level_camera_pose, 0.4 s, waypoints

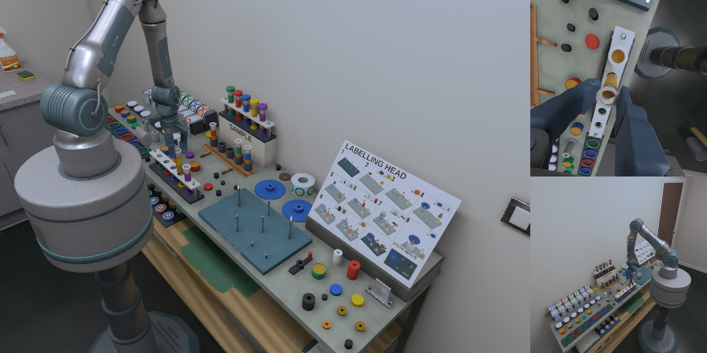R -332 865 1286, 0 100 0, -75 0 -66, 29. Base. Camera 1902, 1 60 80, 100 -2 0
R417716571500600500425500434029 B500500500

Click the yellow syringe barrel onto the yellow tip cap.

R417725572500600500425500434019
